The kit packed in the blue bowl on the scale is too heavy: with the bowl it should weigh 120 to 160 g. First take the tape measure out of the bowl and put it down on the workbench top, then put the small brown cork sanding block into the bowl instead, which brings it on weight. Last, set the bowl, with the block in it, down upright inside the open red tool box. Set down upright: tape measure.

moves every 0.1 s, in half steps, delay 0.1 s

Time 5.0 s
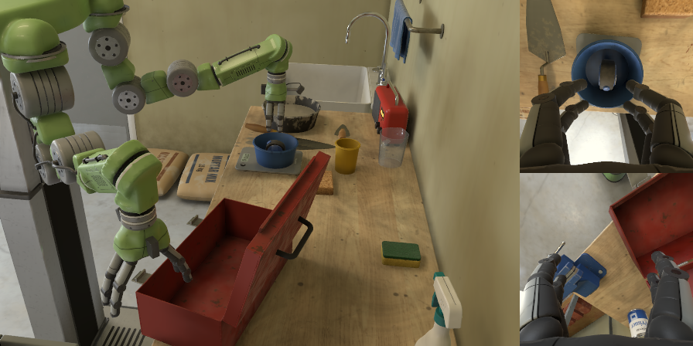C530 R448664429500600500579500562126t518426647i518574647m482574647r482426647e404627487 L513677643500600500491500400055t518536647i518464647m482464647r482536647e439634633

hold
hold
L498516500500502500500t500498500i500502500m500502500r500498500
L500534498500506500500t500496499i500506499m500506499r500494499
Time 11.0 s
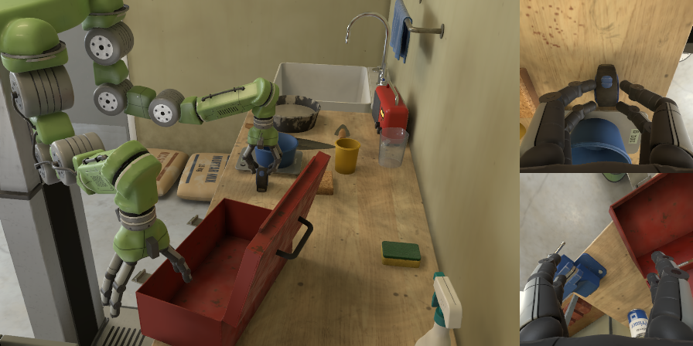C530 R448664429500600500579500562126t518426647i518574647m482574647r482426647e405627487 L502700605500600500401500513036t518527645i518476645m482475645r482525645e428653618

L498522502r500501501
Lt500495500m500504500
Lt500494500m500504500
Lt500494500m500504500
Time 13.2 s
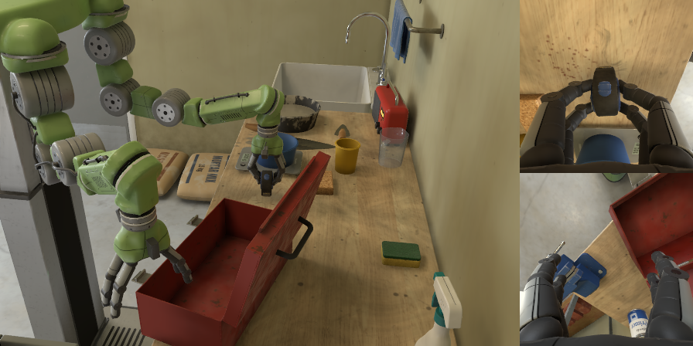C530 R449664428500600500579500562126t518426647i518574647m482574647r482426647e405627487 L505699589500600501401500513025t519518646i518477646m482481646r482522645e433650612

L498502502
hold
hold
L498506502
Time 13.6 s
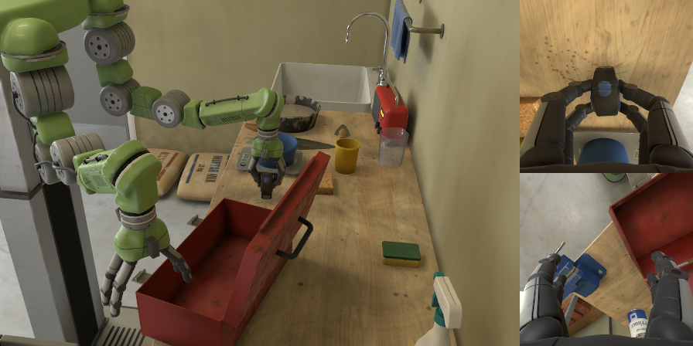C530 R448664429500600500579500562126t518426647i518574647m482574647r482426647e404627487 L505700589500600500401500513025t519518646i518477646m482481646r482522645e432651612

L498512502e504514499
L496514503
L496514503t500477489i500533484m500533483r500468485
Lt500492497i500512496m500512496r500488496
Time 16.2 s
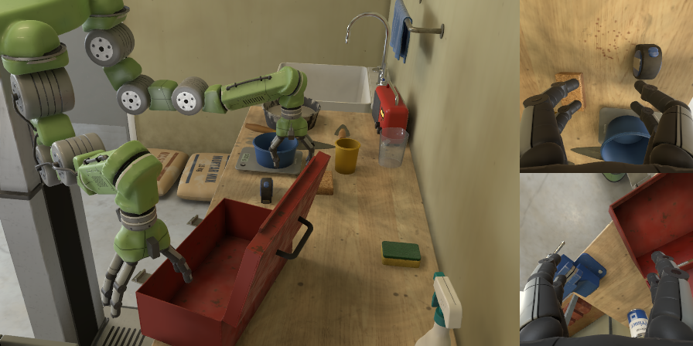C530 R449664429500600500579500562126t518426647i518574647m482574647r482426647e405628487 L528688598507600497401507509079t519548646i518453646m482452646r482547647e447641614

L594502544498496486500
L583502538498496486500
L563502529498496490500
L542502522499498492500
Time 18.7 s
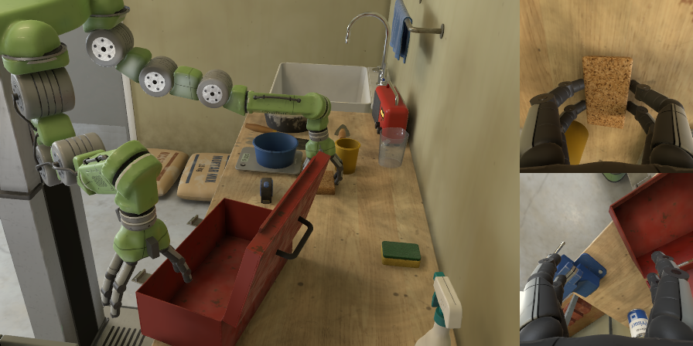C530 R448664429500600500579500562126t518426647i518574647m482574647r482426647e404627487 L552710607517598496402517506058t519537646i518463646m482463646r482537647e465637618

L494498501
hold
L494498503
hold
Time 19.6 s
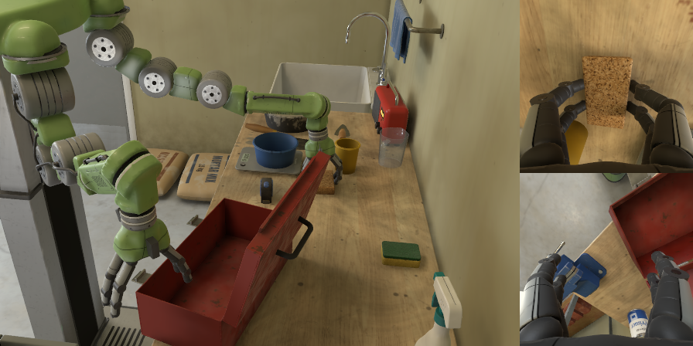C530 R448664429500600500579500562126t518426647i518574647m482574647r482426647e404627487 L552708607517598496402517506057t519537646i518463646m482464646r482537647e464637618

L494412503
L488402512
L477404522500502502500
L458422541501514504500
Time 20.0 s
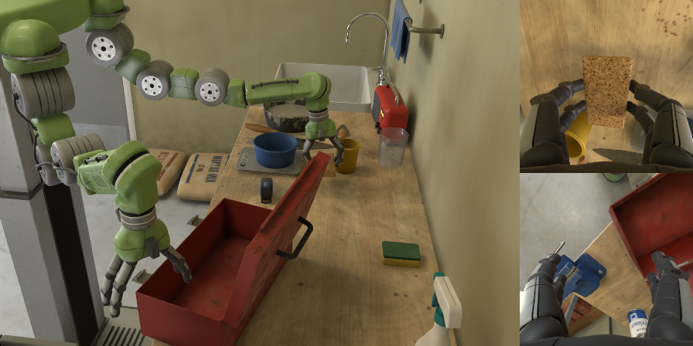C530 R448664429500600500579500562126t518426647i518574647m482574647r482426647e404627487 L551691607518598496402518506057t519537646i518463646m482464646r482537647e463635618

L439444560503528508500
L425472575506536509500
L418490582506538509500
L416502584506536509500
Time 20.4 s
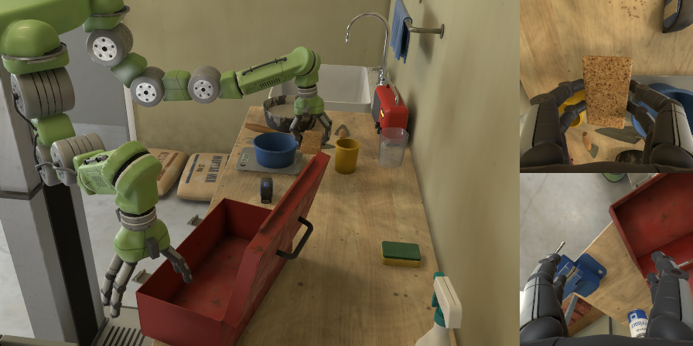C530 R448664429500600500579500562126t518426647i518574647m482574647r482426647e404627487 L539678618514599495404514524057t519537646i518463646m482464646r482537647e456636624

L416504582506536511500
L421506575506534511500
L430504568504530510500
L447502551503522508500
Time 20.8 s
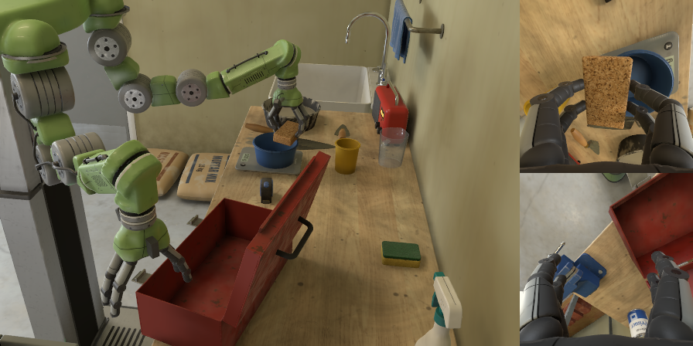C530 R448664429500600500579500562126t518426647i518574647m482574647r482426647e405627487 L522679635507600497413508548057t519537646i518463646m482464646r482537647e445641631

L463502536503516506500
L481502519
hold
hold
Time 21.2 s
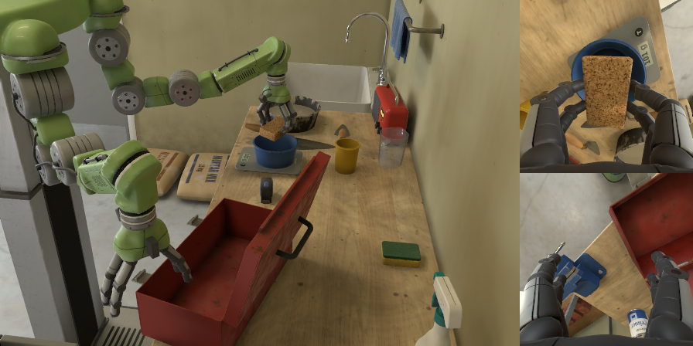C530 R448664429500600500579500562126t518426647i518574647m482574647r482426647e405627487 L514679643503600498419504559057t519537646i518463646m482464646r482537647e439642634

hold
hold
hold
hold
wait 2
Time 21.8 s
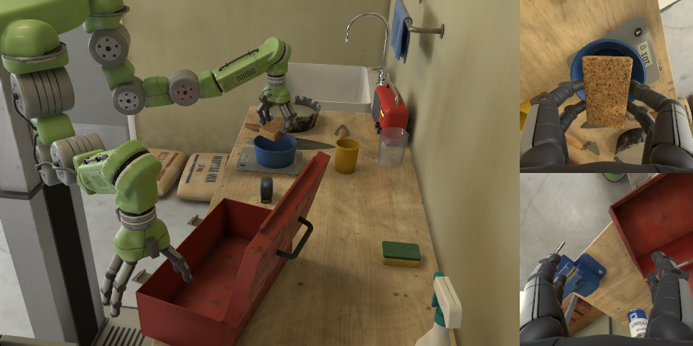C530 R448664429500600500579500562126t518426647i518574647m482574647r482426647e405627487 L514679643503600498419503559057t519537646i518463646m482464646r482537647e440642634

L496522501
L496544501
L494558501
L494560501
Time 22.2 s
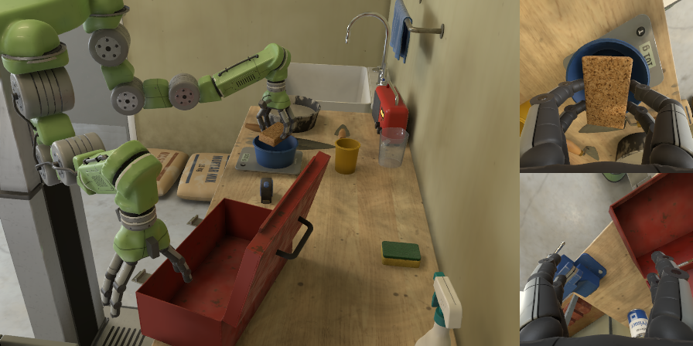C530 R448664429500600500579500562126t518426647i518574647m482574647r482426647e405627487 L513686643503600498419503559057t519537646i518463646m482464646r482537647e439646633

L492556501
L494546501
L496534501
L498528500t500489498i500515498m500515498r500484497
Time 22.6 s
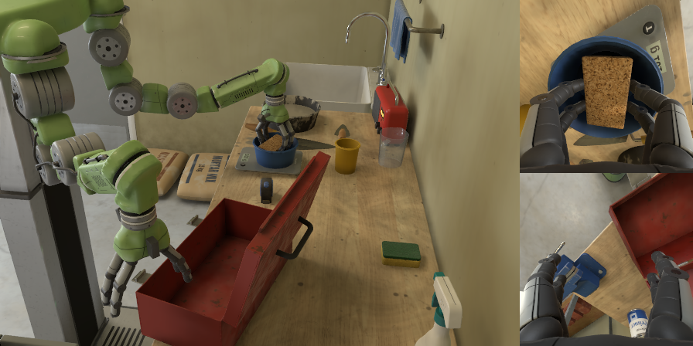C530 R448664429500600500579500562126t518426647i518574647m482574647r482426647e405627487 L513696643503600498419503559057t519537646i518463646m482464646r482537647e437653633

L498516502t500496500i500505500m500505500r500495500
Lt500501500i500499500m500499500r500501500
Lt500502500i500499500m500499500
L496498501t500502500i500499500m500499500r500502500
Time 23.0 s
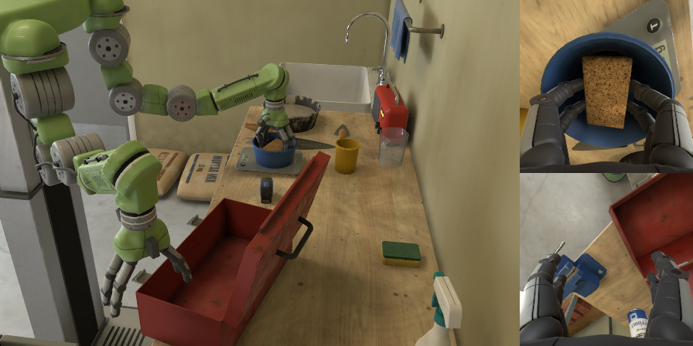C530 R448664429500600500579500562126t518426647i518574647m482574647r482426647e405627487 L513700643503600498419503559061t519538647i518462647m482462646r482538647e437655633

Lt500502500i500498500m500498500r500502500
Lt500502500i500497500m500497500r500503500
Li500498500m500498500r500502500
hold
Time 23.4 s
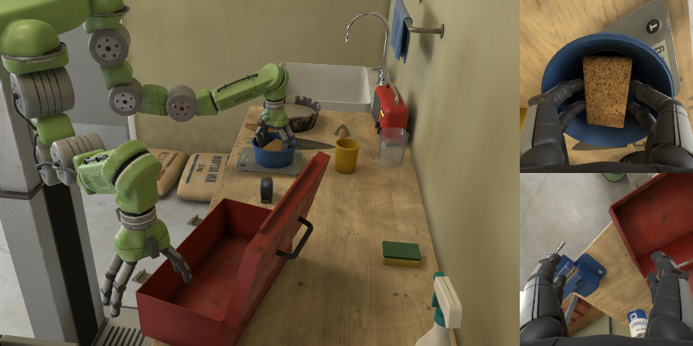C530 R448664429500600500579500562126t518426647i518574647m482574647r482426647e405627487 L513700643503600498419503559065t519540647i518459647m482460646r482541647e436655633

Lt500501500
hold
Lm500499500
hold
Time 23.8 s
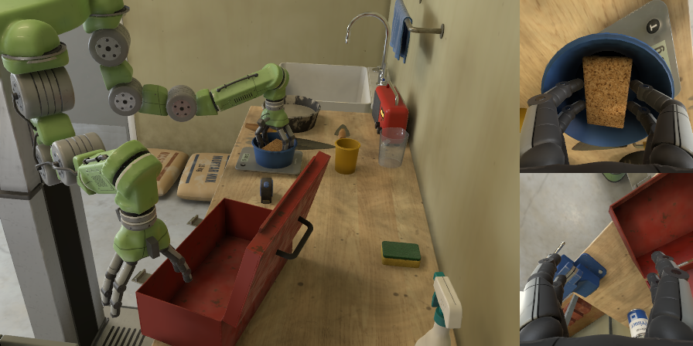C530 R448664429500600500579500562126t518426647i518574647m482574647r482426647e405627487 L513700643503600498419503559066t519541647i518459647m482459646r482541647e436655633

L498496502
L498478502
L498456502t500503500i500497500m500497500r500503500
L498436500504500499500t500508500i500491500m500492500r500508500
L496428499508500499500t500513500i500486500m500487500r500514500
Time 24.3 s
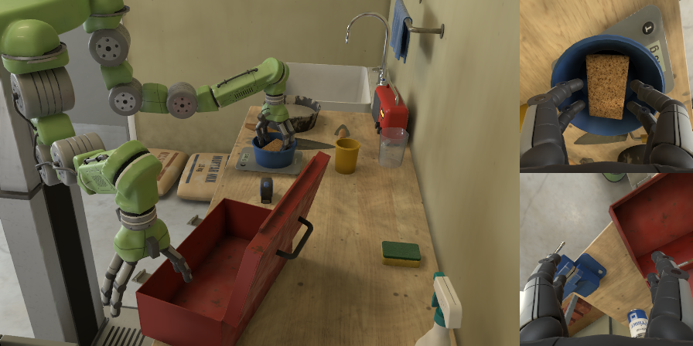C530 R448664429500600500579500562126t518426647i518574647m482574647r482426647e405627487 L513694643503600498419503559069t519543647i518458647m482457646r482542647e437653633

L496436499510500498500t500516500i500483500m500483500r500517500
L496452501510500498500t500517500i500482500m500482500r500518500
L498474500t500519500i500482500m500481500r500518500
L498492500i500485500m500485500r500515500
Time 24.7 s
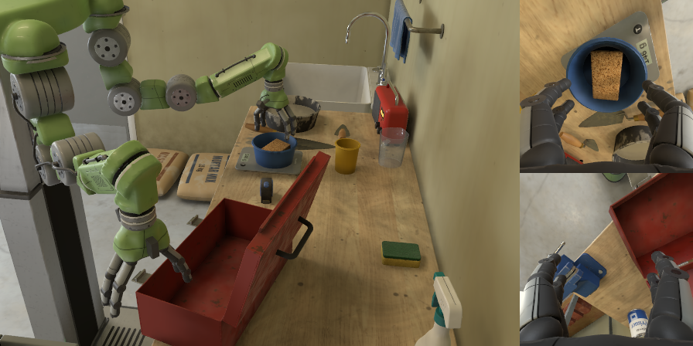C530 R448664429500600500579500562126t518426647i518574647m482574647r482426647e405627487 L512682643505600505419500559109t519563647i518438647m482438647r482562647e437646631

hold
Lt500503500
hold
Lt500501499i500500499m500500499r500500499
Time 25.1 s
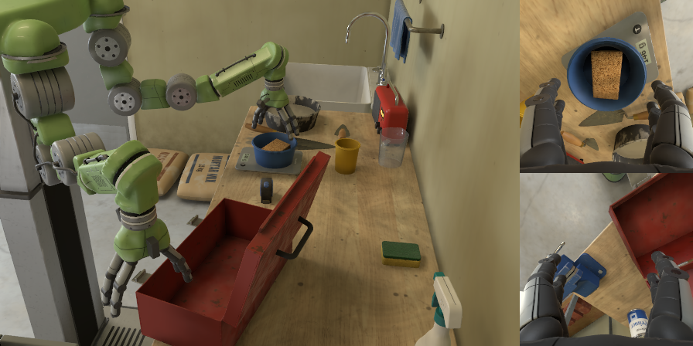C530 R448664429500600500579500562126t518426647i518574647m482574647r482426647e405627487 L512681643504600505419500559126t519574647i518425647m482426647r482575647e437645631

Lt500507496i500493496m500493496r500507496
Lt500516489i500483490m500483490r500517490
Lt500523484i500476485m500476485r500524485
Lt500520484i500478485m500478485r500522485
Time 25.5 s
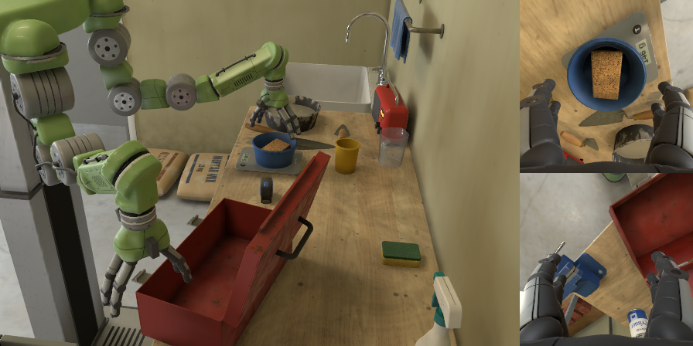C530 R448664429500600500579500562126t518426647i518574647m482574647r482426647e405627487 L512681643504600505419500559126t519585640i518416641m482416641r482584642e437645631

hold
hold
hold
hold
L498518502t500495504i500505503m500505503r500495503e498500500
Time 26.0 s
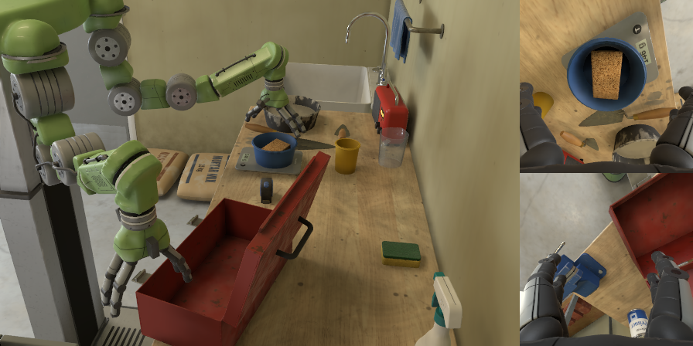C530 R448664429500600500579500562126t518426647i518574647m482574647r482426647e405627487 L512681643504600505419500559126t519600627i518398629m482399629r482602629e437645631

L496538503t500495505i500511507m500506504r500489507e494512499
L494552503t500495505i500506504m500506504r500490506
L496556503t500495505i500505503m500506503r500496502
L496550503t500494505i500504502m500505503r500497501
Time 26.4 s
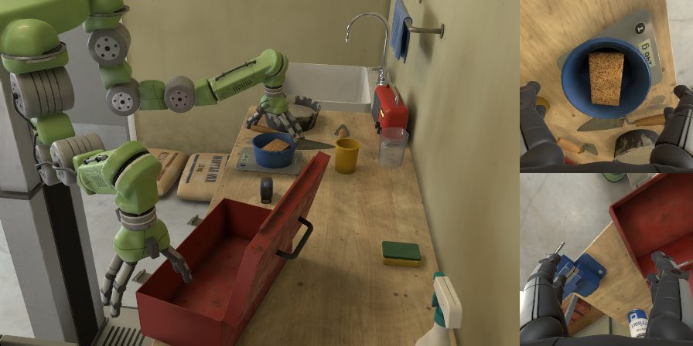C530 R448664429500600500579500562126t518426647i518574647m482574647r482426647e405628487 L512687643504600505419500559126t519596631i518405633m482403632r482595634e436648631

L496540503t500493505m500505503r500497502
L496522501t500493505i500504503m500505504r500496503
Lt500494504i500505504m500506504r500495504
Lt500495503i500505504m500506504r500494504
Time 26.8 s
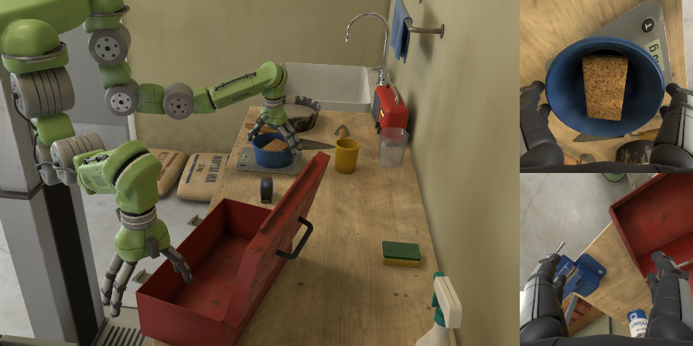C530 R448664429500600500579500562126t518426647i518574647m482574647r482426647e405627487 L512697643504600505419500559126t519588638i518409636m482410636r482590636e435653631

L498498502t500495503i500506504m500506504r500494504
Li500506504m500505503r500494504
Li500506504m500504503r500495503
Lt500498502i500505503m500504503r500495503
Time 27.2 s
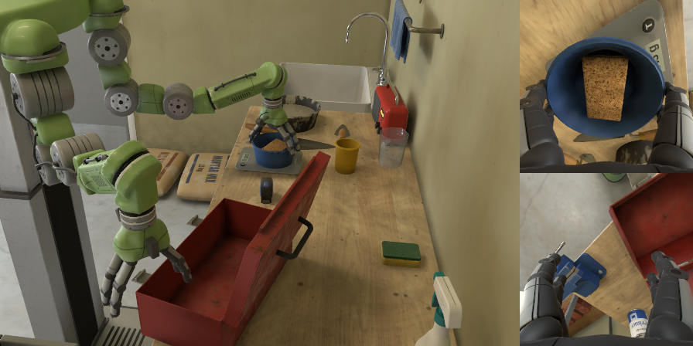C530 R448664429500600500579500562126t518426647i518574647m482574647r482426647e405627487 L512697643504600505419500559126t519582642i518416641m482416641r482583641e435653631

Lt500498502i500506503m500504503r500495503
Lt500497502i500501500m500501500r500499500
Lt500500499i500502501m500503501r500498501
Lt500495501i500509504m500511504r500491504
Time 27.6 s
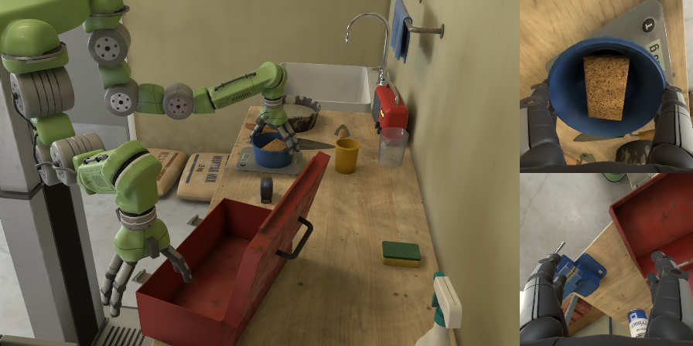C530 R448664429500600500579500562126t518426647i518574647m482574647r482426647e405627487 L512697643504600505419500559126t519580643i518419643m482418643r482581643e435653631

Lt500491503i500518507m500519507r500482507
Lt500487505i500522508m500523508r500477508
Li500520507m500521507
L498496502i500519506m500520507
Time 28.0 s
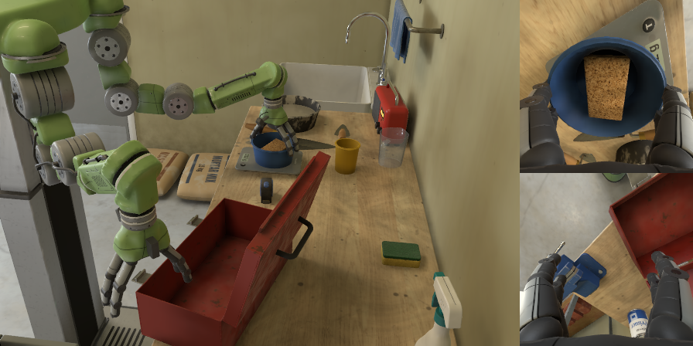C530 R448664429500600500579500562126t518426647i518574647m482574647r482426647e405627487 L512697643504600505419500559126t519578644i518421644m482422643r482580643e435653631

L498478502
L498452500r500479507
L497424496
L494410487500502500500
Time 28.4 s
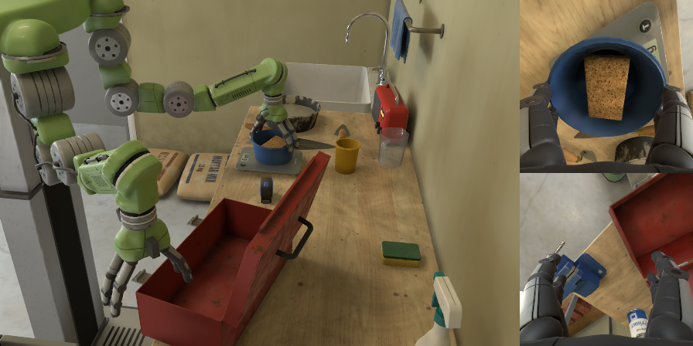C530 R449664429500600500579500562126t518426647i518574647m482574647r482426647e405627487 L512692643504600505419500559126t519578644i518422644m482422644r482580643e435650631

L487420455500512500500
L482438422500522500500
L476460399500530500500
L474474387498532500500
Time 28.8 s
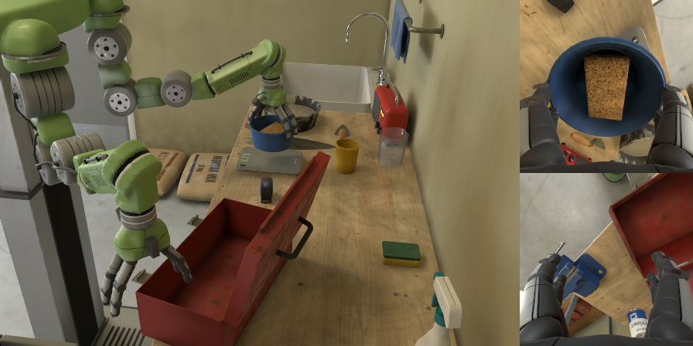C530 R448664429500600500579500562126t518426647i518574647m482574647r482426647e405627487 L510678636505600505423500564126t519578644i518422644m482422644r482579643e434640627

L473480383498532500500
L473480381498532500500
L473482383498534500500
L473482383498534500500e499490456
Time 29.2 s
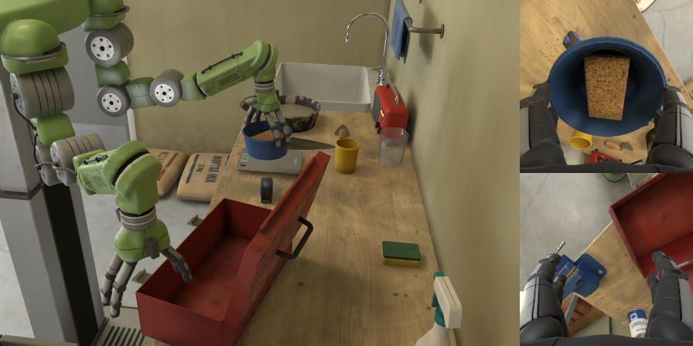C530 R448664429500600500579500562126t518426647i518574647m482574647r482426647e405627487 L505671608507600504442501581126t519577644i518422644m482422644r482579643e430637618

L476482384498532500500e503490455
L476482384498532500500e509488452
L474484385498532500500e508486450
Re502502498 L473484383498532500500e506480448
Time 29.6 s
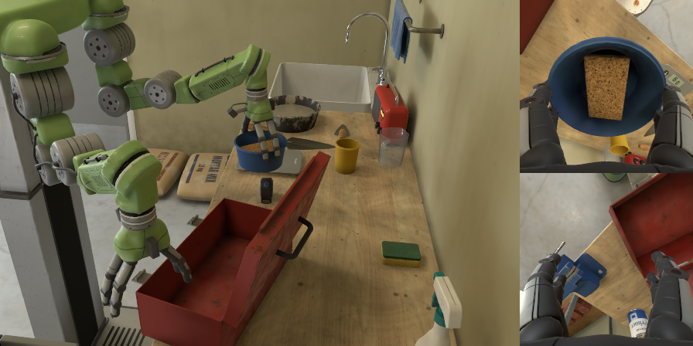C530 R448664429500600500579500562126t518426647i518574647m482574647r482426647e405627487 L500668582507600502464500593126t519577644i518422644m482422644r482579643e429635609

L473484383498532500500e512482446
Re502504498 L474486385498532500500e509480444
L474488385498532500500
L474488385498532500500
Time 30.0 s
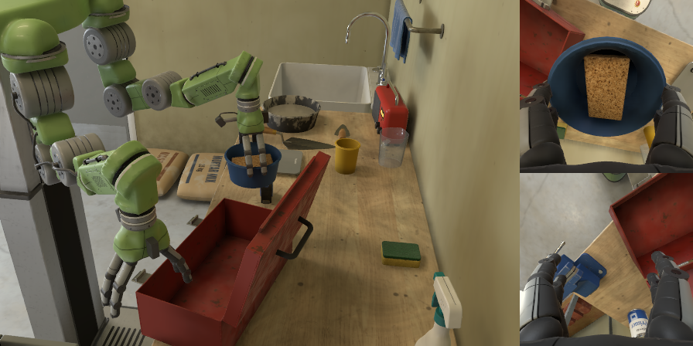C530 R448664429500600500579500562126t518426647i518574647m482574647r482426647e405628487 L494665556507600501487500599126t519577644i518422644m482422644r482579643e430631597

L474492385498532498500t499489504i500517506m500519506r500478507
L473492383498532498500
L471494383498534498500
L472496385500534498500
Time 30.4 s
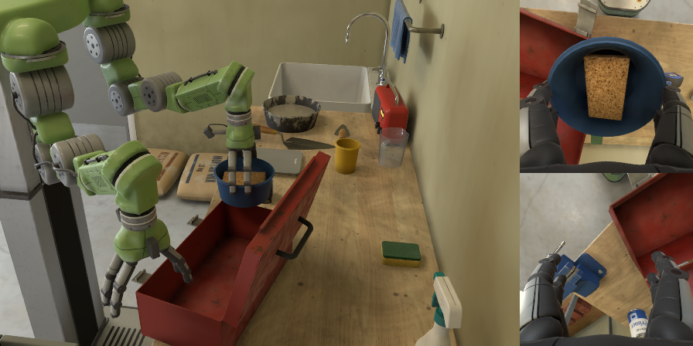C530 R448664429500600500579500562126t518426647i518574647m482574647r482426647e405628487 L489664531506600499511500599126t519577644i518422644m482422644r482579643e432626582

L475498393500530498500
L477498402498526498500
L482498426498520498500
L489498453498514498500
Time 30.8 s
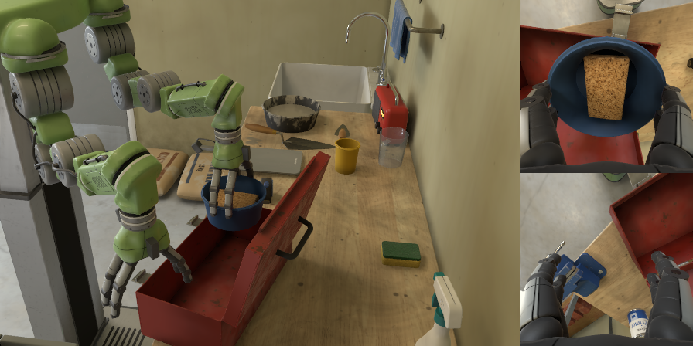C530 R448664428500600500579500562126t518426647i518574647m482574647r482426647e405628487 L484664506506600499534499594126t519577644i518422644m482422644r482579644e433620567

L493498481496508499500
L498498498
L499498504498500500500
hold
